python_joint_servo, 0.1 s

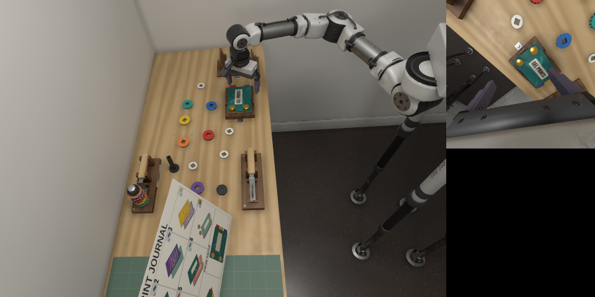R joints 55 95 -81 86 94 -101 141, 791 -119 175, -1 -2 -100, 95 -32 -1, 110. Torso joints 620. Base. Camera 606 703 1008, 20 -52 -83, -97 -20 -12
arm.servo_j([0.958, 1.654, -1.409, 1.503, 1.636, -1.758, 2.453])
arm.gripper.move(0.110)
torso.move(0.620)
base.move(0.000, 0.000, 0.000)

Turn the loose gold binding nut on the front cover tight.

finish()
